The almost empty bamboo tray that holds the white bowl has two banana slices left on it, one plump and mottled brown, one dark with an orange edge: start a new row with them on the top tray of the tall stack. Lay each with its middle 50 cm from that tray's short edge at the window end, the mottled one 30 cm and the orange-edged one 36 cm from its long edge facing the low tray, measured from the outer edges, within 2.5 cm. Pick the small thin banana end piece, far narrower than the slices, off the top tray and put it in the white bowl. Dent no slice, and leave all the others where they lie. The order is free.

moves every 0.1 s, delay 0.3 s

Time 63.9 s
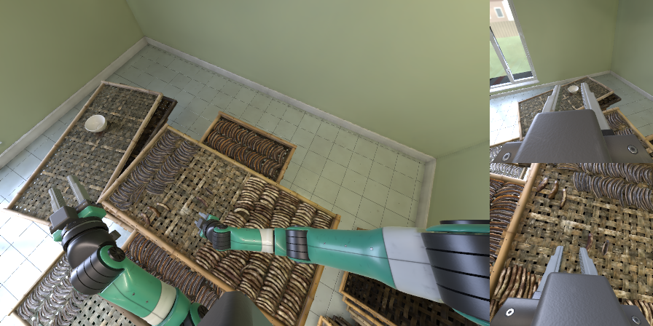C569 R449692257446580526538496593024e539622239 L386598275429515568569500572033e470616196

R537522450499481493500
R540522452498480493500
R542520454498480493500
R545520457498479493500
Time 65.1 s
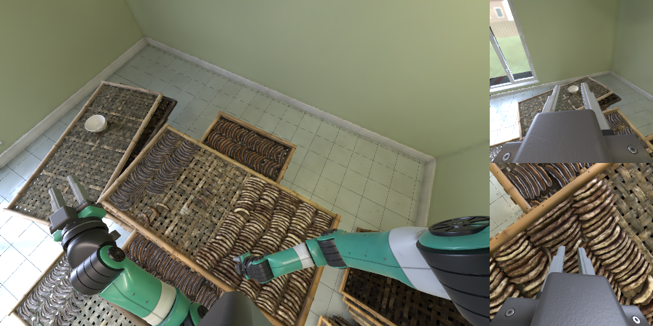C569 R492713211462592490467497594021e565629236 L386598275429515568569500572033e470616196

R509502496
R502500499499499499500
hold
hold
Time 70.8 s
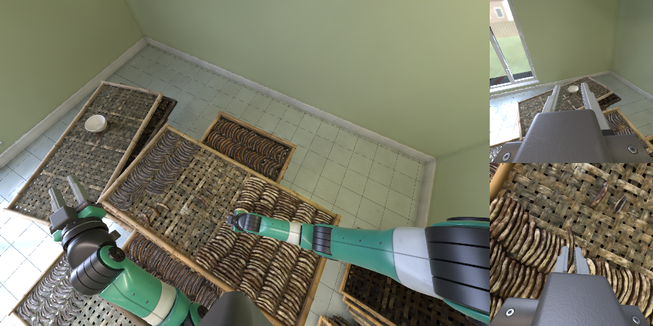C569 R479709261456590509520500598010e560628241 L387598275429515568569500572033e470616195

R521490569502522503500
R525490568502521502500
R530490566503521502500
R534489564503520502500
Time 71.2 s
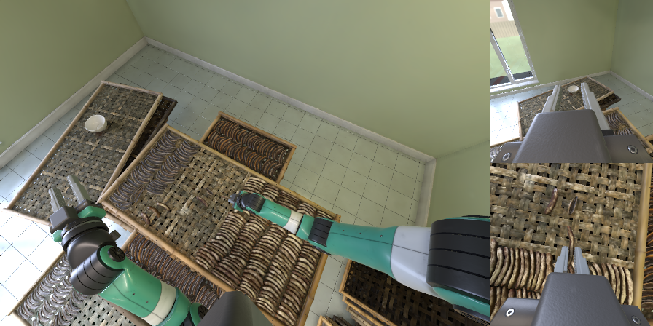C569 R483704288457587523547500588010e558628246 L387598275429515568569500572033e470616195

R538489561503520502500
R542489560503520502500
R545489557503520502500
R548489555503520501500
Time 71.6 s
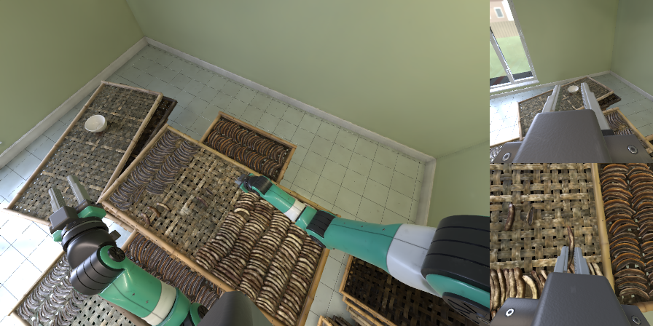C569 R492701308461586534565499576010e558627249 L387598275429515568569500572033e470616195

R551489551503520501500
R554489549503519501500
R557489545503519501500
R560489542503519501500
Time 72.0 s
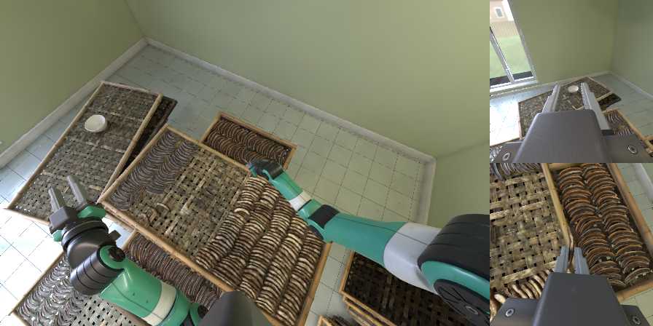C569 R507697328468584544580500559010e560627253 L387598275429515568569500572033e470616195

R562490538503519500500
R564490535503519500500
R565489531503518500500
R567489528503518500500
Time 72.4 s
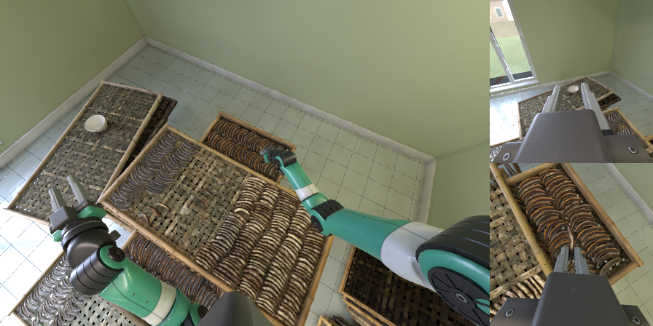C569 R526694344477582553592500540010e562626257 L387598275429515568569500572033e470616195

R568489524503518500500
R570489521503518500500
R570489517503518500500
R571489513503518500500
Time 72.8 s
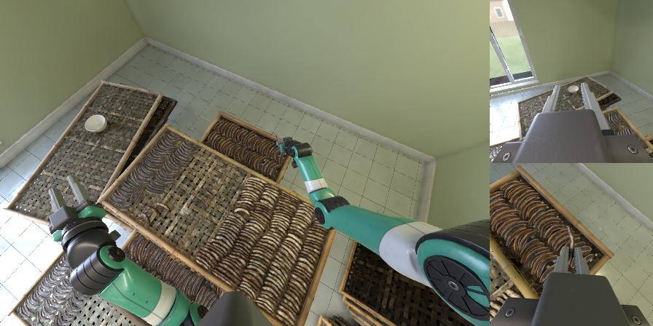C569 R548690355488580559598500520010e566626260 L387598275429515568569500572033e470616195

R571489509503518499500
R571489505503517499500
R569489502503517499500
R566490500503516499500
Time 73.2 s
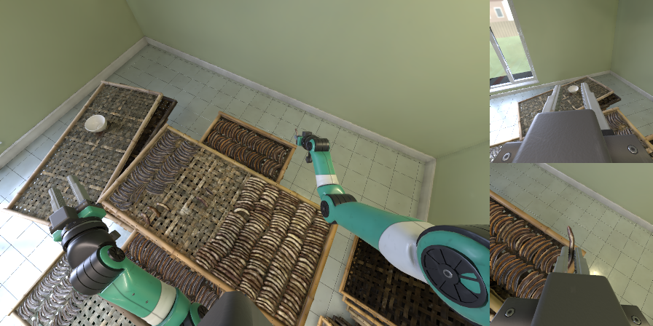C569 R572686361501578563600500499010e571625263 L387598275429515568569500572033e470616195

R557491498503514499500
R547493496502511499500
R529496497
R514498498
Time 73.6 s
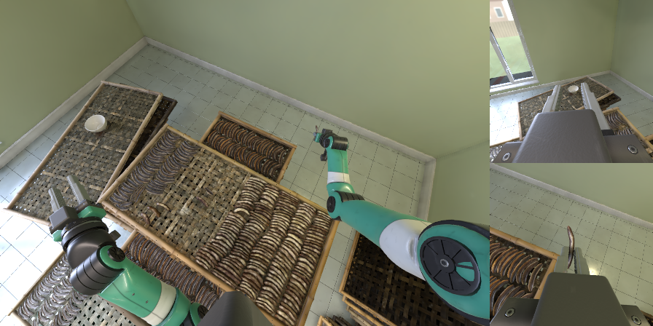C569 R596683362514575564598500479010e575624264 L387598275429515568569500572033e470616196

hold
hold
R500500500500501500500
hold
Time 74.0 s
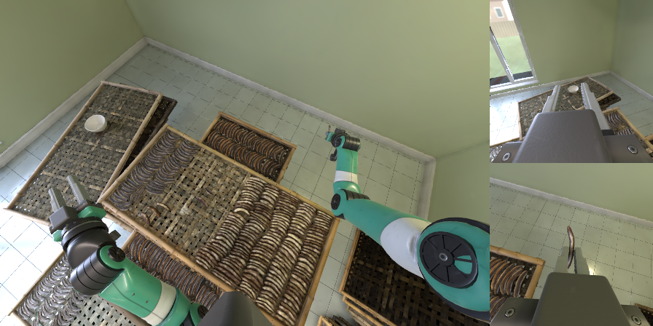C569 R608681361520574564595500470010e578624264 L387598275429515568569500572033e470616195

hold
hold
hold
B505501503
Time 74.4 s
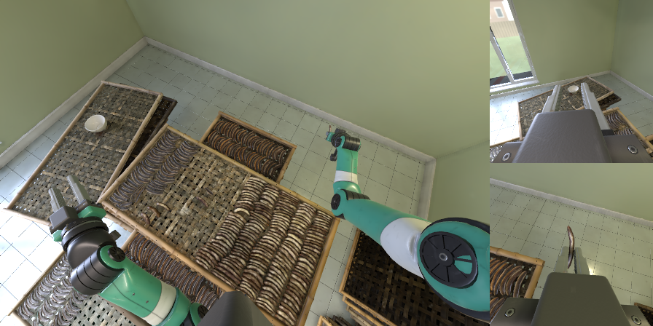C569 R608681361521574564595500469010e578624264 L387598275429515568569500572033e470616196

B512502509
B521504516
B530505523
B539507529
B546508535
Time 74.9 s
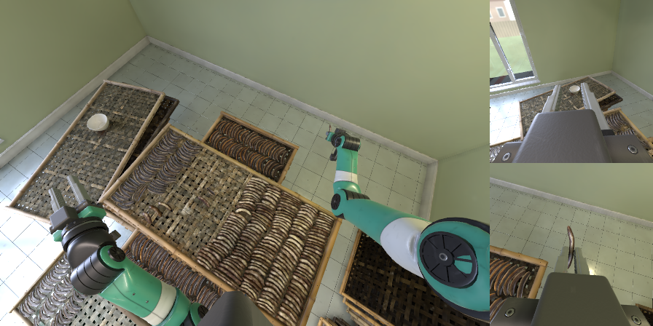C569 R608681361521574564595500469010e579624264 L387598275429515568569500572033e471616195

B552510540
B558511545
B563513548
B567514551
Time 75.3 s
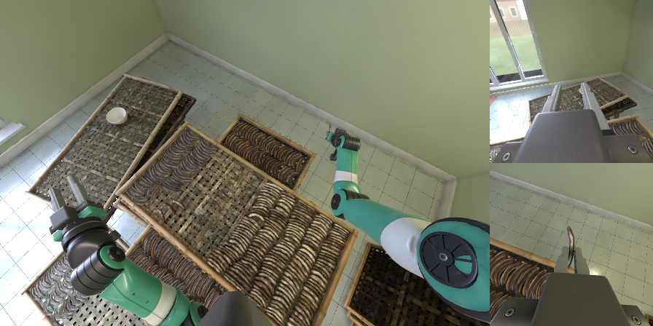C569 R608681361521574564595500469010e581624262 L387598275429515568569500572033e472616195

B570514553
B571515554
B571515555
B570515554
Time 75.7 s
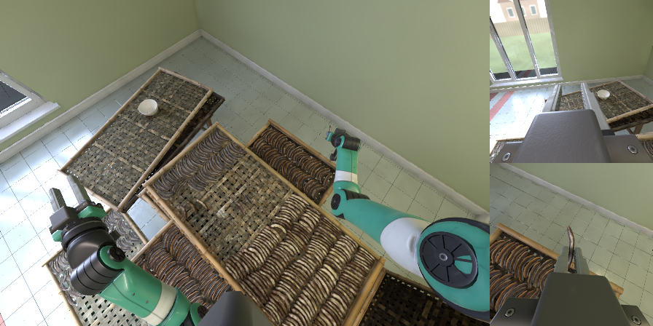C569 R608681361521574564595500469010e582624261 L387598275429515568569500572033e473616195

B569514553
B566513550
B562512547
B557511544
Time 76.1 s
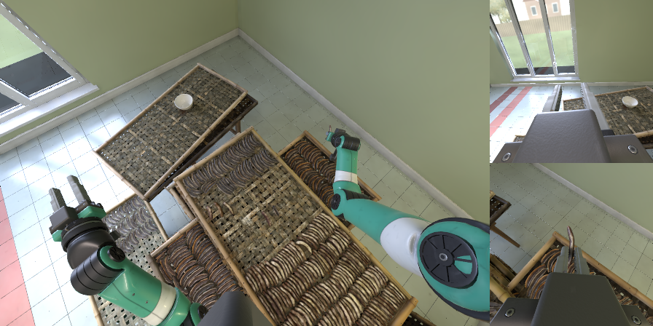C569 R608681361521574564595500469010e582624261 L387598275429515568569500572033e473616194

R500500499500499500500 B551510539
B544509534
R501500499 B536507528
B528505521
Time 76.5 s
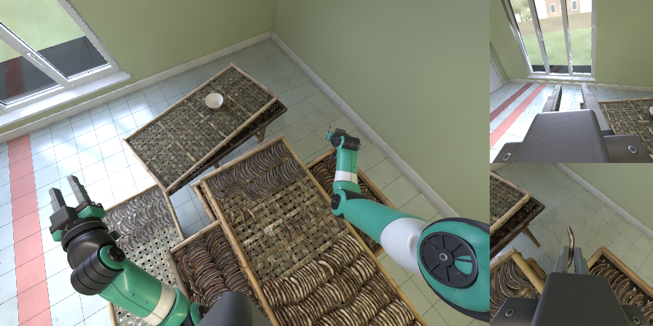C569 R608681361521574564595500469010e581624262 L386598276429515568569500572033e472616195

B519503514
B510501508
B504499504
B505494506
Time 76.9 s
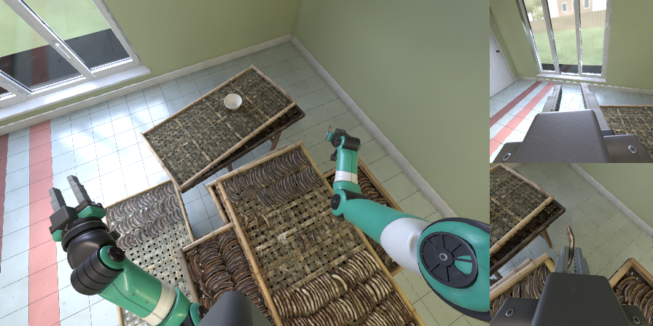C569 R608681361521574564595500470010e579624263 L386598276429515568569500572033e471616195

B510487512
B517480519
B523474525
B528468531
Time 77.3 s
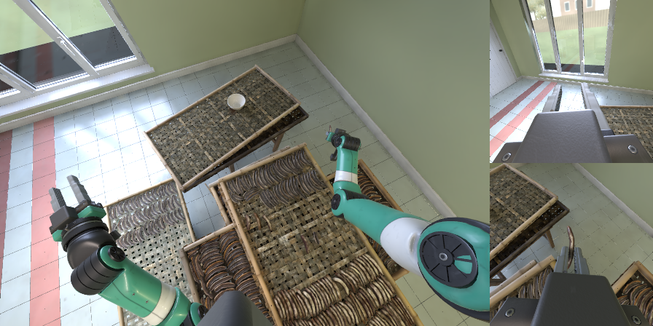C569 R608681361520574564595500470010e578624263 L387598275429515568569501572033e470616195

B533463536
B538458541
B542455545
B544451548
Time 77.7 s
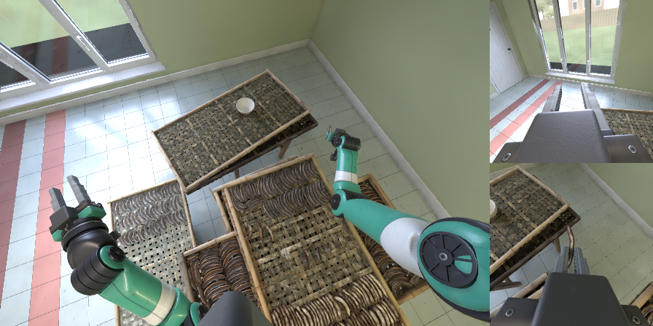C569 R608681361520574564595500470010e578624264 L387598275429515568569500572033e470616196

B546449551
B548447553
B550446553
B550446553
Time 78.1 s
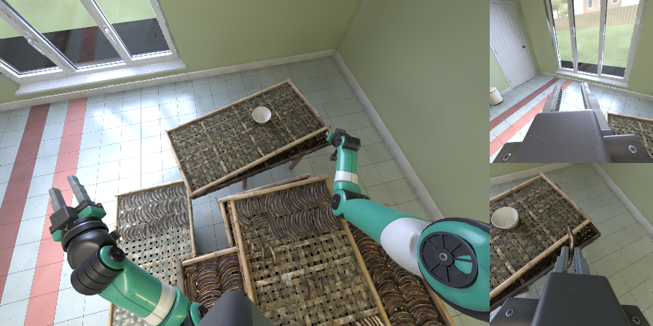C569 R608681361520574564595500470010e579624260 L387598275429515568569500572033e470616193

B549447553
B547448552
B545450549
B542454546
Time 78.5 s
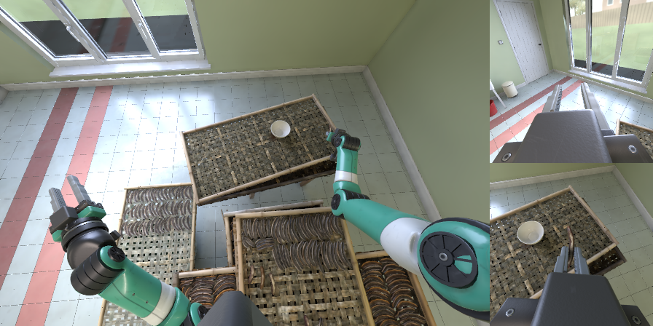C569 R608681361521574564595500470010e579624260 L387598275429515568569500572033e470616193

B539458542
B534462537
B529467532
B524472527
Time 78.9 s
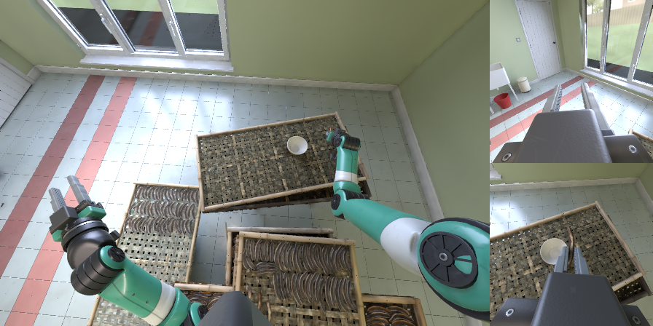C569 R608681361521574564595500470010e579624261 L387598276429515568569500572033e470616193

B519478521
B513485514
B505494508
hold
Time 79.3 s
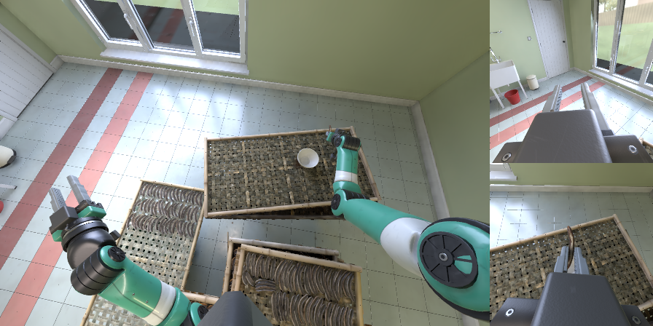C569 R608681361520574564595500470010e579624262 L386598276429515568569500572033e470616194

hold
hold
hold
hold
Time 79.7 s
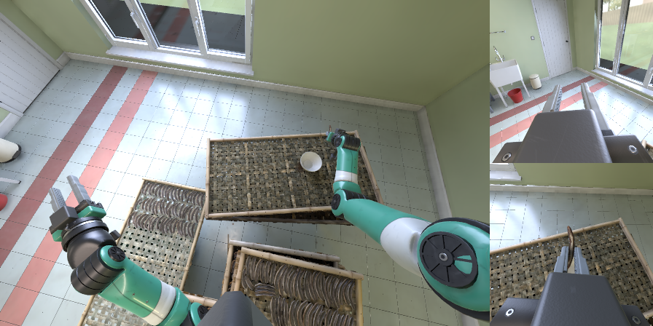C569 R608681361520574564595500470010e578624265 L386598275429515568569501572033e470616196

hold
R500502500 L500502500
R500506500e500506500 L500506500e500506500
R500510500e500511500 L500511500e500511500
R500515500e500517500 L500515500e500516500
R500519500e500520500 L500519500e500520500
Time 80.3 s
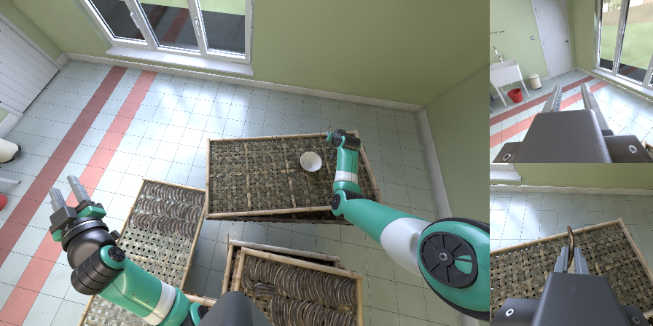C569 R608681361520574564595500470010e578624264 L387598275429515568569500572033e470616195

R500524500e500523500 L500524500e500523500
R500529500e500525501 L500529500e501526499
R500531500e500526501 L500531500e501527499
R500531500e500526501 L500530500e501527499
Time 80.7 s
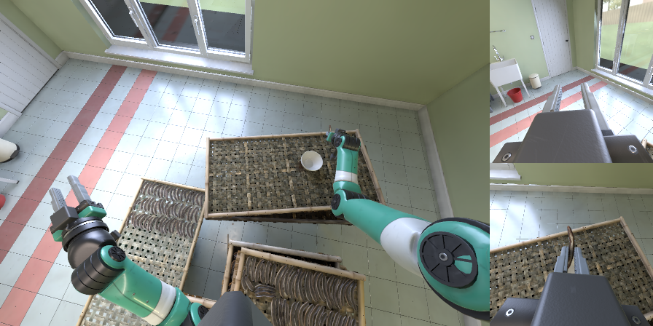C569 R608681361520574564595500470010e578624264 L387598275429515568569500572033e470616195

R500527500e500526500 L500527500e500527500
R500525500e500526500 L500526500e500526500
R500525500e500526500 L500525500e500526500
R500526500e500526500 L500526500e500526500
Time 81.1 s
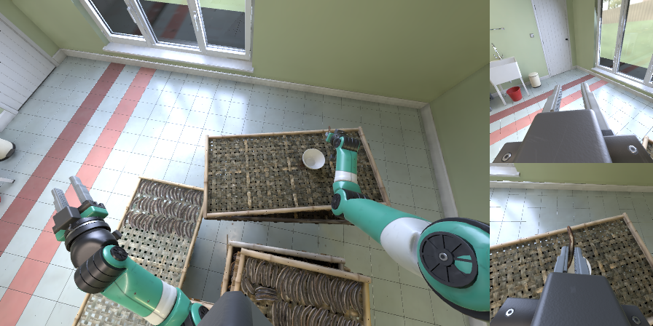C569 R608682361520574564595500470010e578624265 L386600275429515568569500572033e471616195

R500527500e500526500 L500527500e500526500
R500526500e500526500 L500526500e500526500
R500525500e500526500 L500525500e500526500
R500526500e500526500 L500526500e500526500
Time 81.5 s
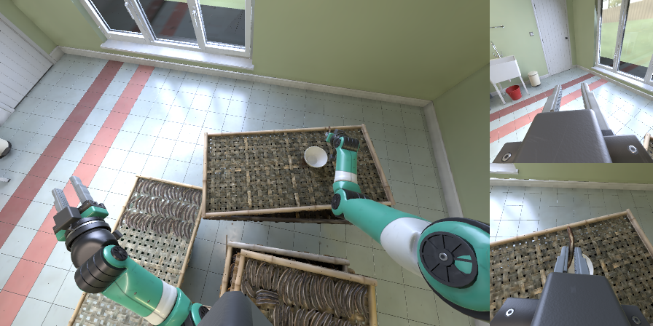C569 R608682361520574564595500470010e578625265 L386600275429515568569500572033e471617195

R500526500e500526500 L500525500e500526500
R500525500e500526500 L500525500e500526500
R500526500e500526500 L500526500e500526500
R500526500e500526500 L500526500e500526500
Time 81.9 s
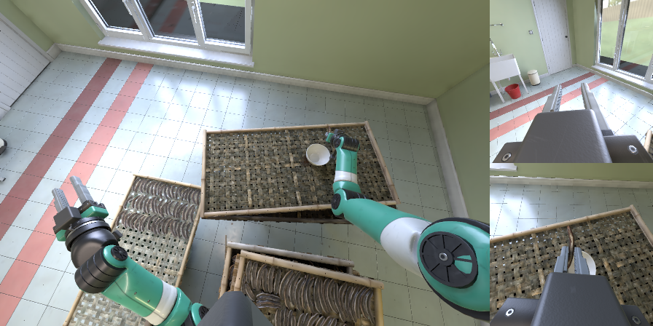C569 R608682361520574564595500470010e578624265 L386600275429515568569500572033e471616195

R500526500e500526500 L500526500e500526500
R500526500e500526500 L500526500e500526500
R500525500e500526500 L500526500e500526500
R500526500e500526500 L500526500e500526500
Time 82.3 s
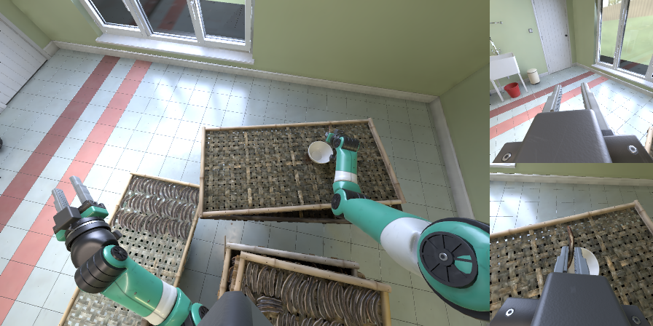C569 R608682361520574564595500470010e578625265 L386600275429515568569500572033e471617195

R500525500e500526500 L500525500e500526500
R500526500e500526500 L500526500e500526500
R500526500e500526500 L500526500e500526500
R500526500e500526500 L500526500e500526500
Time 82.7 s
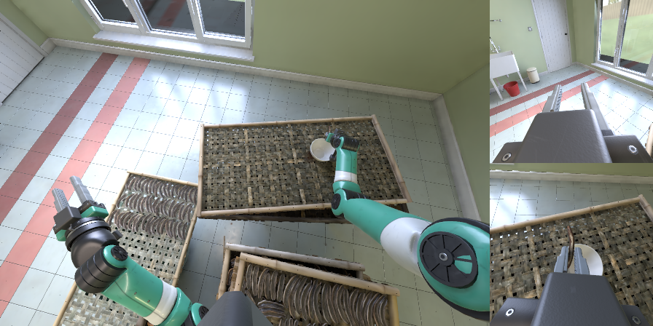C569 R608682361520574564595500470010e578624265 L386600275429515568569500572033e471616195

R500526500e500526500 L500526500e500526500
R500526500e500526500 L500526500e500526500
R500526500e500526500 L500526500e500526500
R500526500e500526500 L500526500e500526500
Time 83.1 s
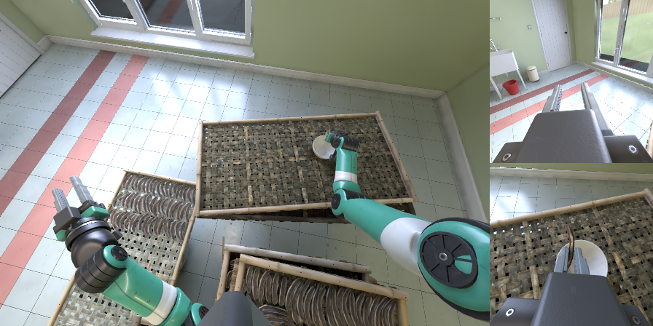C569 R608682361520574564595500470010e578624265 L386600275429515568569500572033e471616195

R500525500e500526500 L500525500e500526500
R500525500e500526500 L500525500e500526500
R500523500e500526500 L500523500e499525501
R500521500e500526499 L500521500e499525501
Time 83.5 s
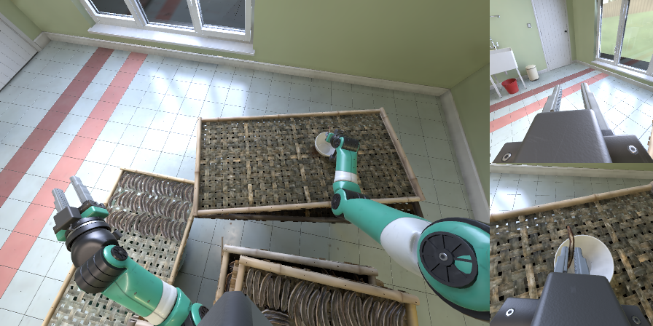C569 R608682361520574564595500470010e578624265 L386600275429515568569500572033e471616195

R500516500e500522499 L500516500e498521502
R500511500e500516499 L500511500e499514501
R500506500
L500503500
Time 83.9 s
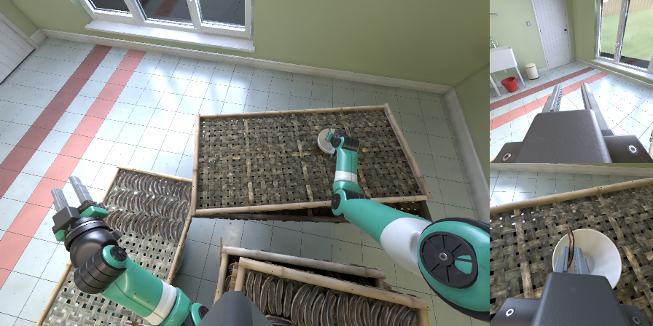C569 R608682361520574564595500470010e578624265 L387599275429515568569500572033e471616195

hold
R500501500
hold
hold
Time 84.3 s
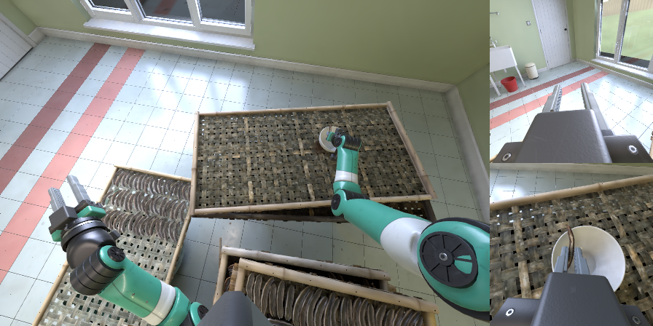C569 R608680361520574564595500470010e578624264 L387598275429515568569500572033e470616196

R508508498498500501500
R516516496497501501500
R523525495494501502500
R524530494493502502500
R518530495491501503500
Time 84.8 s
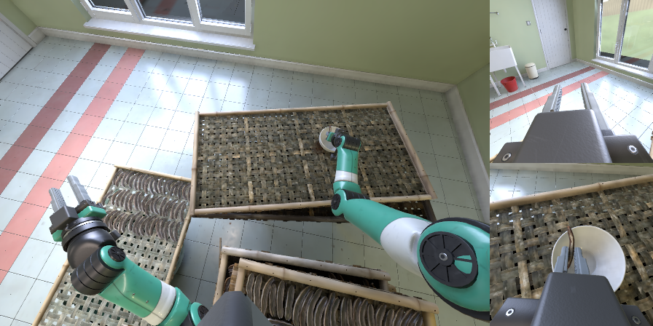C569 R609681361520574564595500470010e579624265 L387598275429515568569500572033e470616195

R511528496491501503500
R505523497492500503500
R501519498494500502514
R500511498496500501500
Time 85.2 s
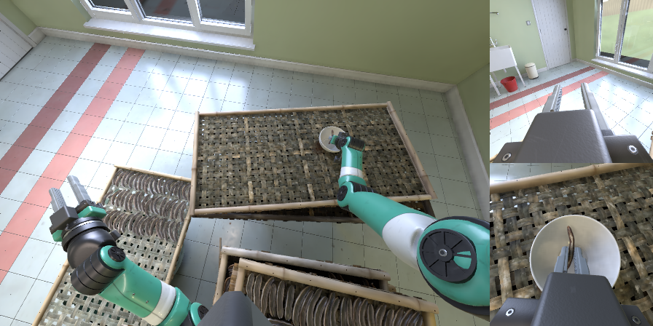C569 R616690359519580558595500469010e583621270 L387598275429515568569500572033e470616195

hold
R500501500
hold
hold
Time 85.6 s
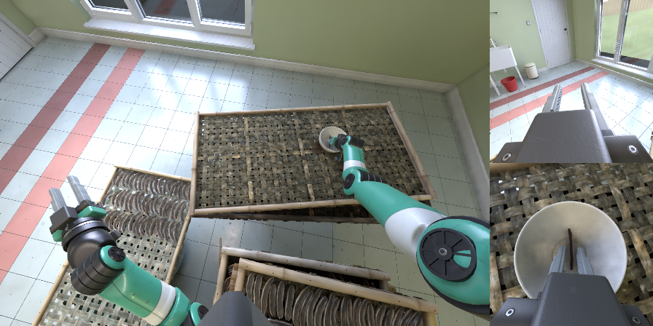C569 R617697358517584551595500468024e587616277 L387598275429515568569500572033e470616195

hold
hold
R500491501504500499500
R500480502507500498500
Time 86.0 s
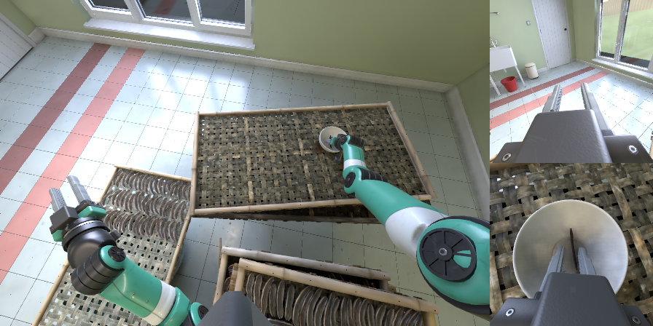C569 R617698359517585550595500468024e587616278 L387598275429515568569500572033e470616195

R500469501511500497500
R500463501513500496500
R500459500515500495500
R500456499516500494500
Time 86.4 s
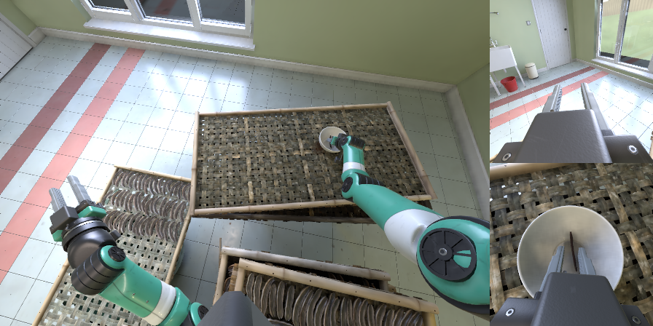C569 R617694359518582554595500468024e585618275 L387598275429515568569500572033e470616195

R499454495517500494500
R498454493518500494500
R498458492516500495500
R498465493513500496500
